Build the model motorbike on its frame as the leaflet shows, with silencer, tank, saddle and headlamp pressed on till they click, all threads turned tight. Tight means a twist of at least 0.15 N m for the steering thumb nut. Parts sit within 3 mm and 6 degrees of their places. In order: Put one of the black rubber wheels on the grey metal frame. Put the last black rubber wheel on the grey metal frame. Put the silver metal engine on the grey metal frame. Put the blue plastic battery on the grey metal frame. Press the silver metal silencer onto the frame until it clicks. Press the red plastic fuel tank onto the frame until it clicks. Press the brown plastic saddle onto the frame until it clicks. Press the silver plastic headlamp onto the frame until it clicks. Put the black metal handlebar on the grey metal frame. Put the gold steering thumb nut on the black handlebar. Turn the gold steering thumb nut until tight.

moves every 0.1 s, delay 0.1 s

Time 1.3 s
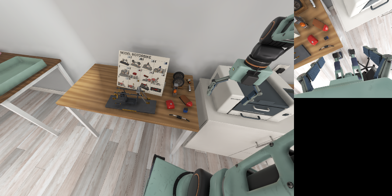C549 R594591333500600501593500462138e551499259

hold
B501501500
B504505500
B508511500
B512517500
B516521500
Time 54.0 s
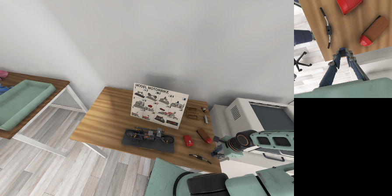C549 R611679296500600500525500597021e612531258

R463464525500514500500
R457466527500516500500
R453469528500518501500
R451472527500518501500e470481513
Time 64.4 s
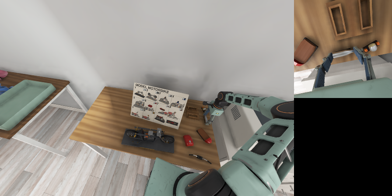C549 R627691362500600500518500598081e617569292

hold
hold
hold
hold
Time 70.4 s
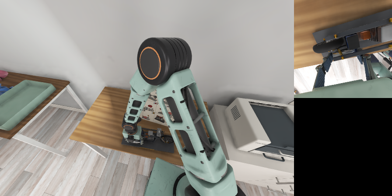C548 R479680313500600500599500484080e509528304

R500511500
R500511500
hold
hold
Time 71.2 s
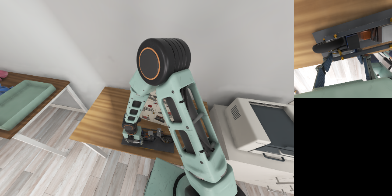C548 R479680313500600500599500484080e509528304

R500499500
hold
R500498500
hold
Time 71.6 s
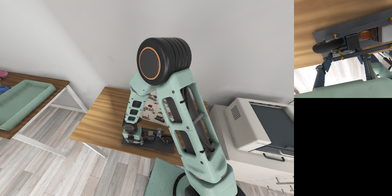C549 R479680312500600500599500484080e509528304

hold
R500500500500500500500
hold
hold
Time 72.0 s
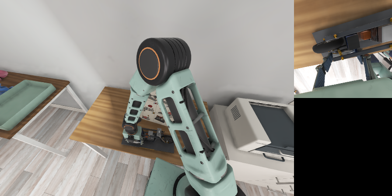C549 R479680312500600500599500484080e509528304

hold
R500500500500500500512
hold
hold
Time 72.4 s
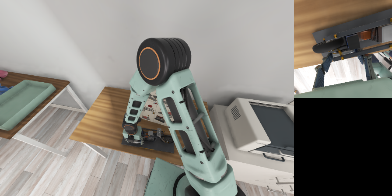C549 R479680312499600500599501484092e509528304

hold
hold
hold
R500492500
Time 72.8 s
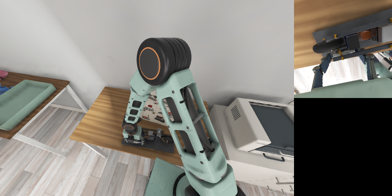C549 R479680312500600500599501484092e509528304

R500481500
R500465501
R501454501
R505447503
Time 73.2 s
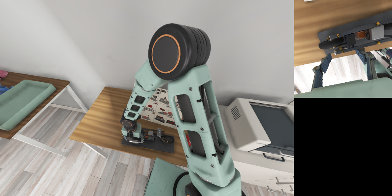C549 R479666313499600501599501484092e519519299

R511445507499499499484
R522450514499498499500
R533459520499497500500
R543473524499497500500
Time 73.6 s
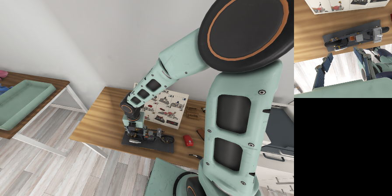C549 R491642320500600501599500487076e536507287

R550486525499496500500
R554499522500496500500e529499495
R558507518500496500500
R557514512500496500500
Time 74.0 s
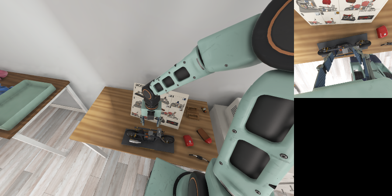C549 R515643329499600500600501493076e549506283

R556518509500496499500
R555521504500496499500
R554523500500496499500
R554525496501497499500
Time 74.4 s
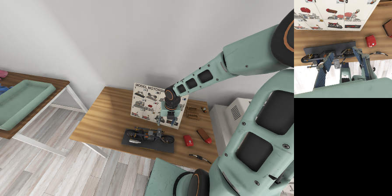C549 R539652330499600500600501499076e560509286

R552526493501497499500
R552528489500497500500
R551529487500497500500e529515508
R548530486500497499500e526516508
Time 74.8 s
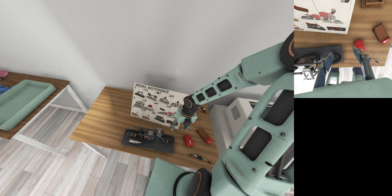C549 R559663326499600500600501503076e573515289

R545530484500497499500e523517509
R538528485501497499500e518516510
R530525487e513515511
R519518492500499499500e506512511
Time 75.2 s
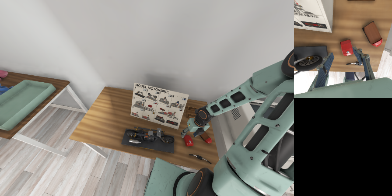C549 R578677319499600500600501507076e583522293

R510512496
R504505499
hold
hold
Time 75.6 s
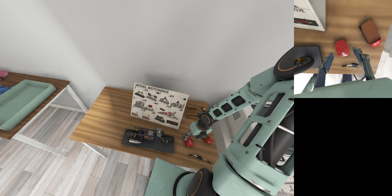C549 R579679318500600500600500508076e583525295

hold
hold
hold
R498508501
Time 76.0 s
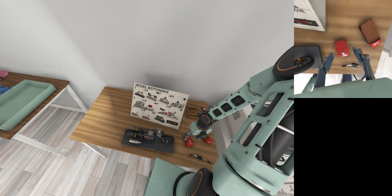C549 R579680318500600500600500508076e583524295

R497517502500499500500
R498522502
R499523501
R500518500
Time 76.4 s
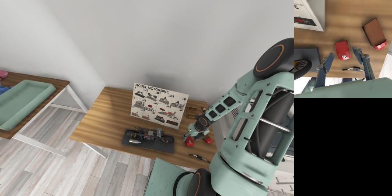C549 R578688319500600500600500509076e578531306

R500512500500500500467
R500506499
R500503500
hold
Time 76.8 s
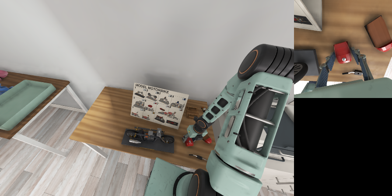C549 R578692319500600500600500509055e576534309

hold
R500501500
hold
hold
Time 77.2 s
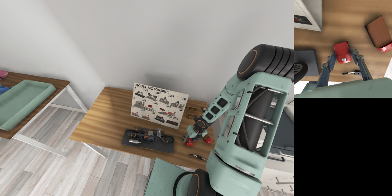C549 R578692319500600500600500509054e576534309

R499492500
R497481500500498500500
R487466500500493500500
R478453501500489500500
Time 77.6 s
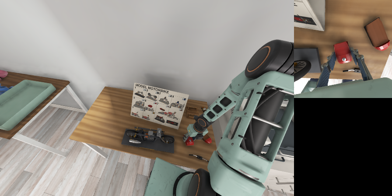C549 R576683319500600500599500513054e577527302

R469450500500484500500
R462451500500480501500
R458454500499478501500
R455456500499477501500
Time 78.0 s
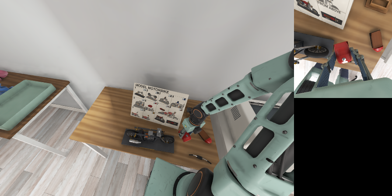C549 R560661319501600500592499540054e574512284

R452459501500476501500
R449460501500474501500
R447464501499473501500e487490482
R445468501499472501500e490494490
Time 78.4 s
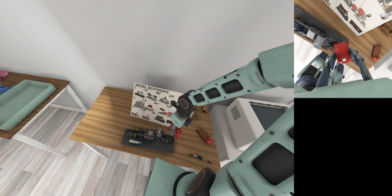C549 R538644320501600501570499571054e565504273

R444475502499471501500
R441481502499470501500
R444496502499472502500
R452512501500476502500
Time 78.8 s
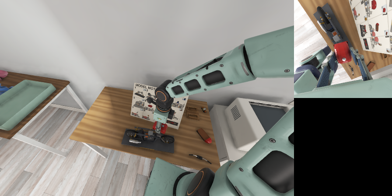C548 R514636320501600500534500594054e561506279

R466527501500483501500
R480534501500490501500
R491529500
R497519499501499501500
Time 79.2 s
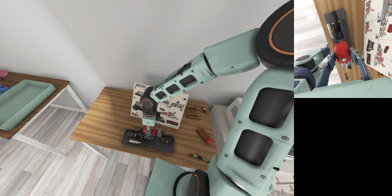C549 R503649320500600499516501599054e556513295

R499508499
R500502500
hold
hold
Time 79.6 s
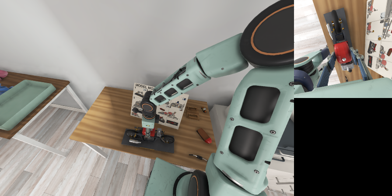C549 R503651320500600500516500599054e554514296

hold
hold
R503502501
R506504501
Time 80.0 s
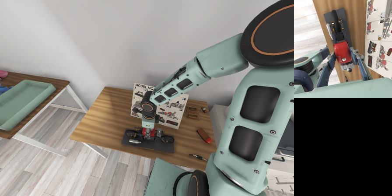C549 R504652320500600500516500599054e555514296

R505505500
R503505500
R501505500
R500505500e501505506
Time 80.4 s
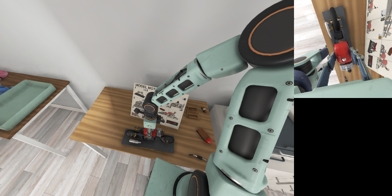C549 R505654320500600500516500599054e555515297

R500505499
R500504500
R500503500
hold
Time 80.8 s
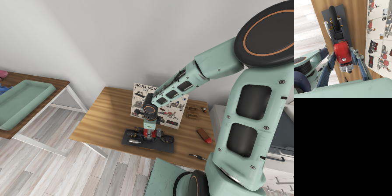C549 R505655320500600500516500599054e555516299

hold
R500502500
R500505500
R500508500
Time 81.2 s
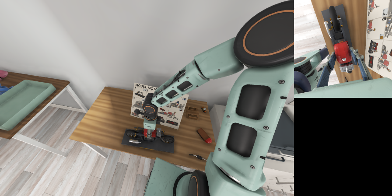C548 R505655320500600500516500599054e555516299

R500512500
R500515500
hold
hold
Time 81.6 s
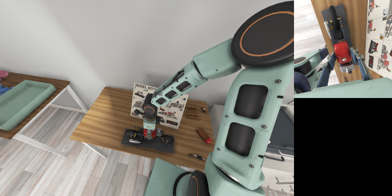C548 R505656321500600500516500599054e554517301

hold
R500510500
R500507500
R500503500
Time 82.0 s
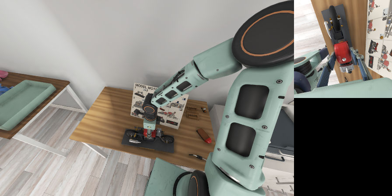C548 R505656320500600500516500599054e554516300

R500499500
hold
hold
hold
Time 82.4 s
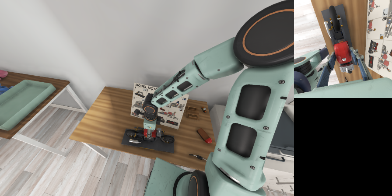C549 R505655320500600500516500599054e554516299

R500499500500500500511
hold
hold
hold
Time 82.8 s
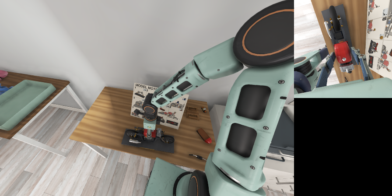C549 R505655320500600500516500599066e554516299

R500500500
hold
hold
hold
